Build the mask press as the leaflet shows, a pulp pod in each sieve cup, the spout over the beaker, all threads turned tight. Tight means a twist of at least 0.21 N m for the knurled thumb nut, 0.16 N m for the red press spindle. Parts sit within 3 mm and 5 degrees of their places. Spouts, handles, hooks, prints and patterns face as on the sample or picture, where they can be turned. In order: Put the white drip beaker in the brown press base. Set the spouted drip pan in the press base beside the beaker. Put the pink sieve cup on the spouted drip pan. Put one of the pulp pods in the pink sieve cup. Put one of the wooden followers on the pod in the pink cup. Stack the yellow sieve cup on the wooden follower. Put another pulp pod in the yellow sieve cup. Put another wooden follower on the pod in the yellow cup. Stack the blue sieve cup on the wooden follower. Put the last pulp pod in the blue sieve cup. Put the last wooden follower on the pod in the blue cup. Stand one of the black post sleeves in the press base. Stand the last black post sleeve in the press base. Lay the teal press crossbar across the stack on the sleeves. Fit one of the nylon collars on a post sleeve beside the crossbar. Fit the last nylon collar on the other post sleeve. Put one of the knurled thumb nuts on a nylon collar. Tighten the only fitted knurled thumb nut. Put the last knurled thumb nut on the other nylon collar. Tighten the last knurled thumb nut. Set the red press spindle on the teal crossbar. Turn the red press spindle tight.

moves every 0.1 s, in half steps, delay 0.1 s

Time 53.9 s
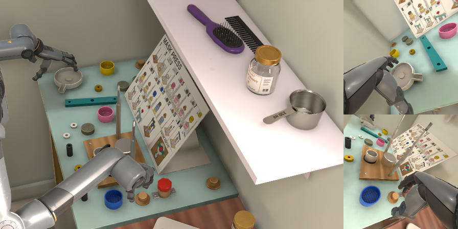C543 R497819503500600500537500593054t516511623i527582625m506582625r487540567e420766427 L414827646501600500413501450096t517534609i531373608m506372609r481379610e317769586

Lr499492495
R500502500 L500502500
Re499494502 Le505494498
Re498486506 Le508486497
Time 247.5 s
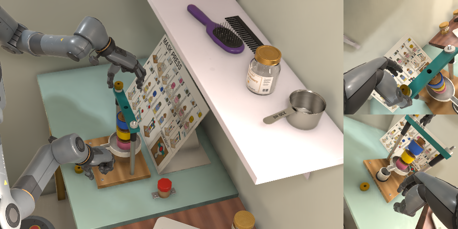C543 R466819519500600500573500568028t516524623i526570625m506569624r487540567e421746420 L484775576501600501401501485072t517498623i528409625m506409625r487460566e388765614

L506500507
L514500514
L521500523
L524500527
L534500518t499496501
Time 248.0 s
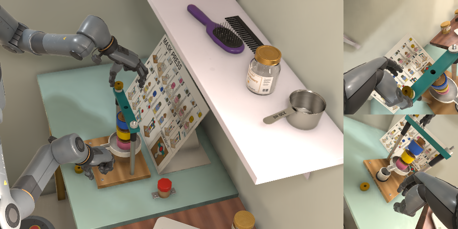C543 R466819518501600500573500568028t516524623i526570625m506569624r487540567e421746420 L486775578501600501401501485076t518501623i528409625m506409625r487460566e389765615

L542500502t500494501
L538500481t502493501
L526500463t504492501
L501500455t506495501
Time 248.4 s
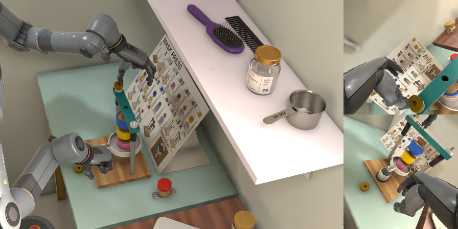C543 R466819519501600499573500569028t516524623i526570625m506569624r487540567e421746420 L493775580501600501401501485074t512499623i528409625m506409625r487460566e394763615

L480500460t506499500
L464500477t505503500
L458500496t503506500
L465502518t500509500
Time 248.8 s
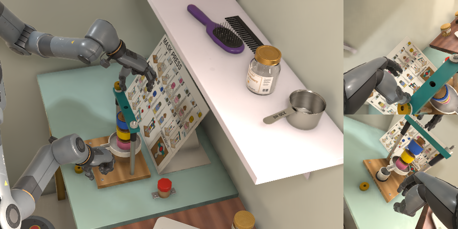C543 R466819518500600500573500568028t516524623i526570625m506569624r487540567e421746420 L492775573501600501401501485064t518489624i528409625m506409625r487460566e395764612

L476502533t497510499
L496502543t494509499
L515502543t494504499
L533502526t493498500
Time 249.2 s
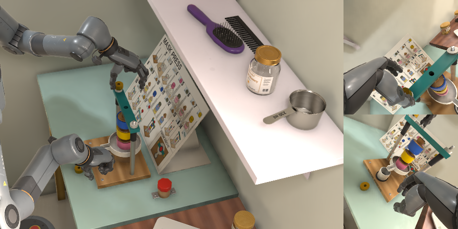C543 R466819518501600500573500568028t516524623i526570625m506569624r487540567e421746420 L486775577501600501401501485077t523503623i528409625m506409625r487460566e389765614

L543500504t495495500
L539500479t497493500
L524500462t501493501
L502500453t504495501
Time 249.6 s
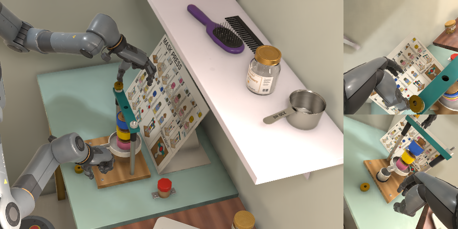C543 R466819519501600499573500569028t516524623i526570625m506569624r487540567e421746420 L493775580501600501401501485076t511501623i528409625m506409625r487460566e394763614

L481500456t508498501
L464500472500500500500t508504501
L457502496t506509500
L461502521t502511500e467502519
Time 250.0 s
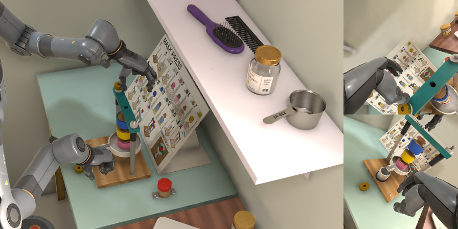C543 R466819518500600500573500568028t516524623i526570625m506569624r487540567e421746420 L491775573501600501401501486063t517488624i528409625m506409625r487460566e395764611

L474502537t499511499
L496502543t496508499
L517502539t494503499
L534502522t494498500
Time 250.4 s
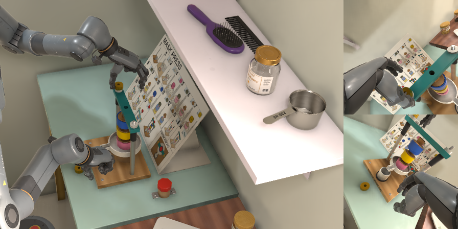C543 R466819518501600500573500568028t516524623i526570625m506569624r487540567e421746420 L486775578501600501401501485078t522503623i528409625m506409625r487460566e389765615

L542500504t495495500
L536500480t498493500
L524500462t502493501
L503500456t505495501
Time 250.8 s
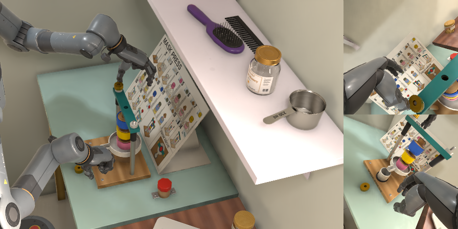C543 R466819519501600499573500569028t516524623i526570625m506569624r487540567e421746420 L492775581501600501401501485078t512503623i528409625m506409625r487460566e394763615

L481500456t509498501
L464500471t509504501
L456502491t507509500
L460502519t502511500
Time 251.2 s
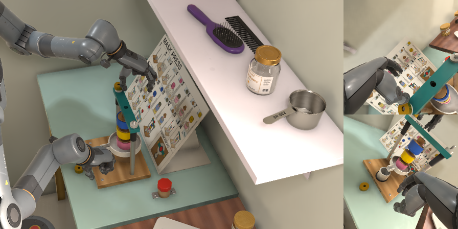C543 R467819518500600500573500568028t516524623i526570625m506569624r487540567e421746420 L491775573501600501401501486063t518488624i528409625m506409625r487460566e395764612

L474502537t499510499
L498502544t496508499
R501500503 L517502539t495503499
L532502521500500500500t494498500
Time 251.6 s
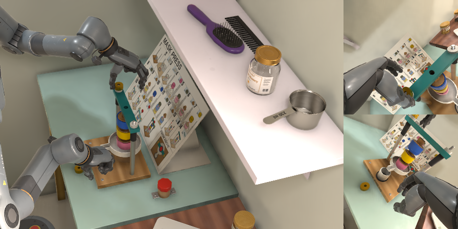C543 R466819518501600500573500568028t516524623i526570625m506569624r487540567e421746420 L486776578501600501401501485078t523503623i528409625m506409625r487460566e389765614

L542500502t495495500
R503502499 L539500479t498494500
L526500463t502493501
L503500456t505495501
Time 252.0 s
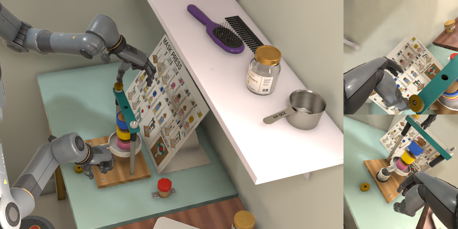C543 R466819519501600499573500569028t516524623i526570625m506569624r487540567e421746420 L492776580501600501401501485076t511501622i528409625m506409625r487460566e393763614

L483500452e502504490
R498498495 L468502461t509504501
R497498497 L460502482t508509500
R497498501 L455500510t504510500
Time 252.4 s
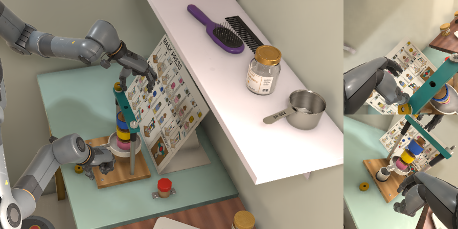C543 R467819518500600500573500568028t516524623i526570625m506569624r487540567e421746420 L491776572501600501401501486064t517489624i528409625m506409625r487460566e395764612

L460500529t501507500
R500500504 L477502525t498502500
Lt497499500
L500500500
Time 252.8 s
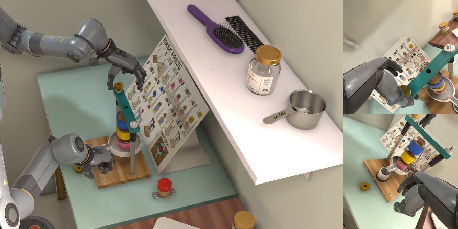C543 R466819519501600500573500568028t516524623i526570625m506569624r487540567e421746420 L484776576501600501401501485074t520499624i528409625m506409625r487460566e388765614

L501498496
L502498494
L514500482
L525500469
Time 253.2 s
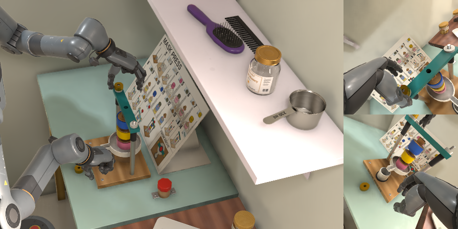C543 R466819519500600500573500568028t516524623i526570625m506569624r487540567e421746420 L484776575501600501401501485072t517498624i528409625m506409625r487460566e388765614

R501500498 L520500482
L506500507
L491500527
L487500538
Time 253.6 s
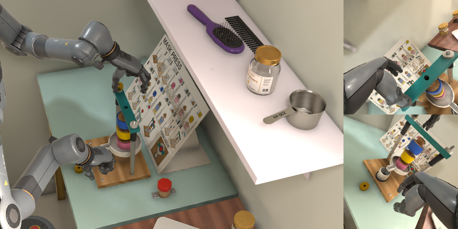C543 R466819518500600500573500568028t516524623i526570625m506569624r487540567e421746420 L487776572501600501401501485072t517498624i528409625m506409625r487460566e392765612

L498500542t496499500
L516500541t495497500
L531502530t495494500
L534502518t496490501
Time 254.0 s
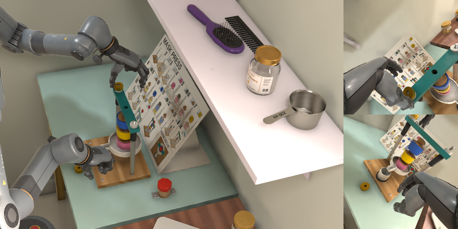C543 R466818518501600500573500568028t516524623i526570625m506569624r487540567e421746420 L486776579501600500401501485079t518505623i528409625m506409625r487460566e389765615

L503502503t499492500
L467498496t501496500
L458496477t502501500
L471498460
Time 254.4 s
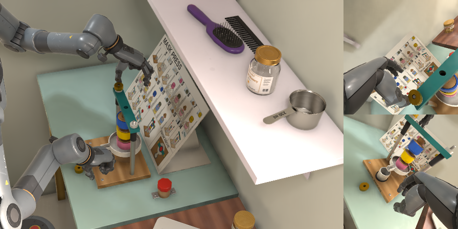C543 R467819519500600500573500568028t516524623i526570625m506569624r487540567e421746420 L488776581501600501401501485069t514494623i528409625m506409625r487460566e388764616

L487500469t503503500
hold
Lt501501500
hold
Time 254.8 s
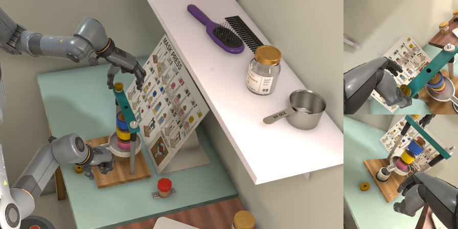C543 R466819518500600500573500568028t516524623i526570625m506569624r487540567e421746420 L484776576501600501401501485072t517497623i528409625m506409625r487460566e387766614

hold
hold
L491502496t499493500i500504500m500506500
L482502497t499488500i499509499m500511500
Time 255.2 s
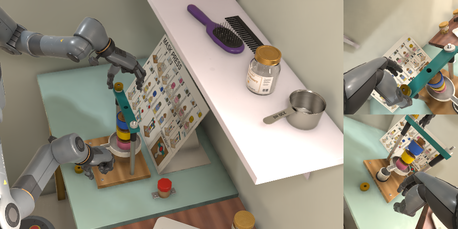C543 R466819519501600500573500568028t516524623i526570625m506569624r487540567e421746420 L483776576501600501401501485073t517498623i528409625m506409625r487460566e387766614

L475502497t500487500i499510500m500512500e482502508
L477502497500492500500t500488500i499511500m500512500e486502503
L485502500500460500500t500490500i499512500m500512500
L496500500498426499500t500491500i499512500m500512500
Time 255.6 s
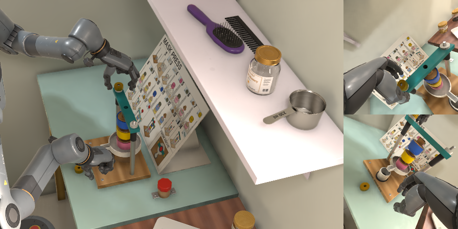C543 R466819519501600500573500568028t516524623i526570625m506569624r487540567e421746420 L479776575501600501401501483048t517485623i527419625m506422625r487460566e384766615

L501500498500410500500t500491500i499513500m500512500
L501500496499412502500t500491500i499512500m500512500
L501498498500442500500t500490500i499506500m500505500
Lm500501500
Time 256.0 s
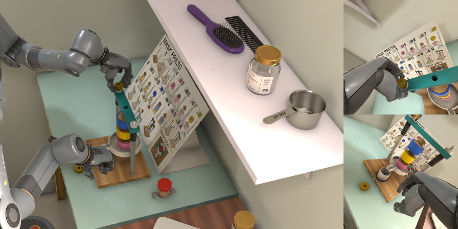C543 R466819518500600500573500568028t516524623i526570625m506569624r487540567e421746420 L479777575501600500427501432023t517475624i525434625m506436625r487460566e390770600

L498500499502496501500t501495498i500505498m500504497r500500499
Lt502487496i499509497m500508496r500500497
L500500500t503482494i499513496m500511495
Li499512496m500509496r500500497
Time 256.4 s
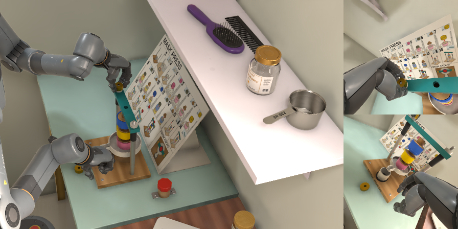C543 R466819519501600500573500568028t516524623i526570625m506569624r487540567e421746420 L479776575501600500434501425020t516473624i525435625m506437625r487460566e392770597

Lt503480494i499513496m500510496r500500497
hold
Lr500500497
Lr500500497
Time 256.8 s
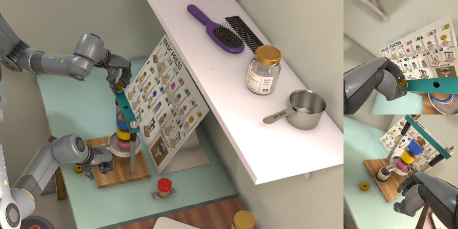C543 R466819519500600500573500568028t516524623i526570625m506569624r487540567e421746420 L479777575501600500434501425018t516472623i525436625m506439624r487460561e392770598

hold
hold
Lr500499498
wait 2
L500498500500506500500r500498499
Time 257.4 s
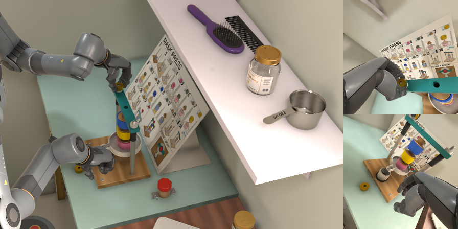C543 R466819519500600500573500568028t516524623i526570625m506569624r487540567e421746420 L479777575501600500434501425018t516472623i525436625m506439624r487459558e392770598

L500498500500542500500e481496542
L500500500500578500500
L500500500500596500500
L500500500500600500500e460474583
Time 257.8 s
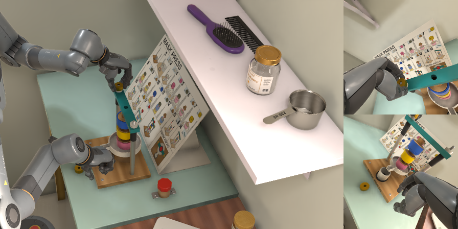C543 R466819519500600500573500568028t516524623i526570625m506569624r487540567e421746420 L479777575501600501415501447018t518472624i525436625m506440624r486457556e388769605

L501500498500600500500
L499500497500600500500
L499500497498602499500t497480493m500507497
L499500497497602501500
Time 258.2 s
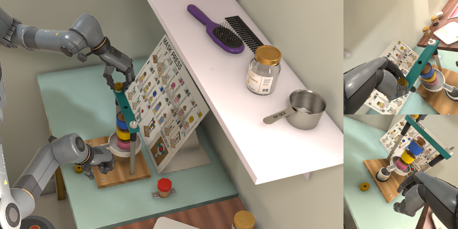C543 R466819519501600500573500569028t516524623i526570625m506569624r487540567e421746420 L479777576501600501401501517017t521472623i525436625m506440624r486457556e382762622

L498500495499602502500t494481494m500507498
L498500495500602500500e545454533
L495500491499602502500
L491500490499596502500i499516495m500502499
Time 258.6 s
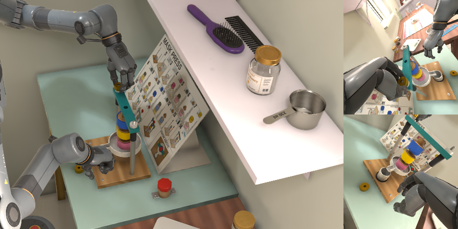C543 R466819519500600499573500568028t516524623i526570625m506569624r487540567e421746420 L480777576502600501438500578015t517471623i525435625m506444623r486457556e388752633

L488500491499562502500
L485500494499526502500t505483495i498519494m500501500
Lt505483495i499517495m500504498
hold
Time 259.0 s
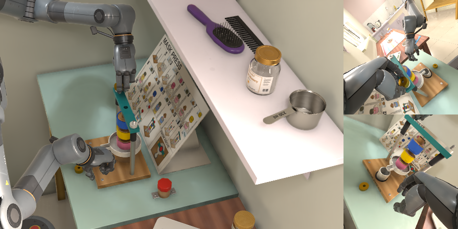C543 R467819518500600500573500568028t516524623i526570625m506569624r487540567e421746420 L480776575502600500478500598012t512469622i525435625m506446622r486457556e396747634

L488500497500500504500t505487496i499514496
L488500497500496504500t502495499i500505499m500501500
R496498500 L488500497501492503500t500501500i500499500m500499500
L487500499502488501500t500501500i500498500m500498501
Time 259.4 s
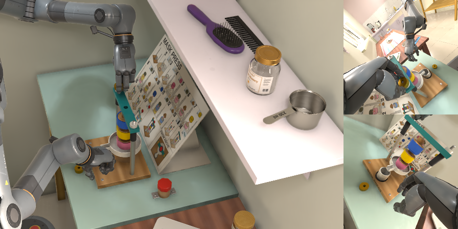C543 R467819518500600500573500568028t516524623i526570625m506569624r487540567e421746420 L480776575501600500477501597013t512470623i525435626m506447622r486457556e396747634

L488502497502482501500t501501500i500498500m500497500
L491504496501450503500t501502500i500498500m500497500
L491504496501416503500t501506500i500495499m500492500r500501502e444536490
L491502496499398502500t504510500i501494499m500484501r500501505e440546478
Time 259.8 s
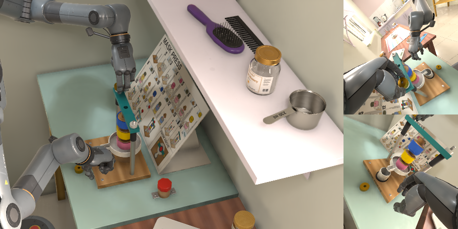C543 R466819519500600500573500568028t516524623i526570625m506569624r487540567e421746420 L480776576501600500459500591018t511472623i525432626m506443623r486457556e392749634

L494500498500394500500t506509500i500496499m500483500r500503506e451550465
R501500498 L500500500500394500500t504504501i500499500m500487501r500502506
L502500501500394500500t502499501m500497501r500501505
L500500500501392498500m500502501r500500504
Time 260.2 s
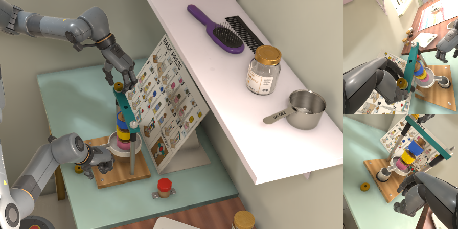C543 R466819519501600500573500569028t516524623i526570625m506569624r487540567e421746420 L478776575501600500413500548038t516481623i526427625m506427623r487460562e383758627

L500500500501400498500
L498498499501436498500m500502500
L498498499502474501500t500499500
hold
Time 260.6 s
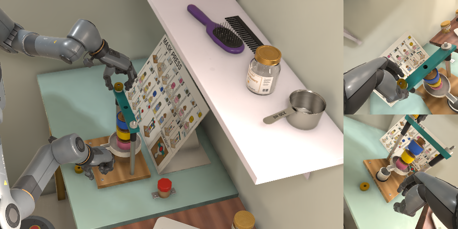C543 R466819518500600500573500568028t516524623i526570625m506569624r487540567e421746420 L479776575501600499402501480036t517479624i526428625m506427625r487460566e385766615

L499502502500498500500
hold
hold
Lt500497500i500504500m500503500
